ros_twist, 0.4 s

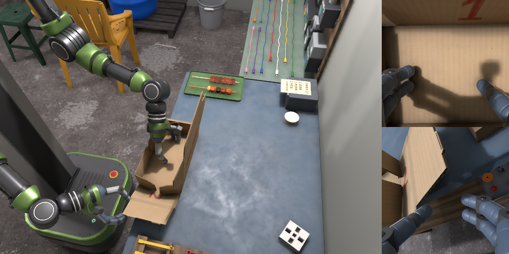R 474 -219 791, 68 20 -71, -21 -87 -45, 38, tips 0 -26 145, 12 29 147, -12 30 146. L 562 26 801, 24 -1 -97, -14 -99 -3, 85, tips 0 52 146, 12 -49 147, -12 -51 147. Base. Camera 798 -524 1684, -16 59 -79, 97 22 -4

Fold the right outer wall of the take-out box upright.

right_twist: {linear: {x: 0.049, y: 0.027, z: 0.127}, angular: {x: -0.04, y: 0.15, z: 0.64}}
right_gripper: {position: 0.047}
right_thumb: {thumb_x: 0.000, thumb_y: -0.005, thumb_z: 0.002}
right_index: {index_x: 0.000, index_y: 0.000, index_z: 0.000}
right_middle: {middle_x: 0.000, middle_y: 0.000, middle_z: 0.000}
left_twist: {linear: {x: 0.001, y: -0.001, z: -0.001}, angular: {x: 0.00, y: 0.00, z: 0.00}}
left_gripper: {position: 0.082}
left_thumb: {thumb_x: 0.000, thumb_y: -0.014, thumb_z: -0.001}
left_index: {index_x: 0.000, index_y: 0.008, index_z: 0.000}
left_middle: {middle_x: 0.000, middle_y: 0.016, middle_z: -0.001}
cmd_vel: {linear: {x: 0.000, y: 0.000}, angular: {z: 0.000}}
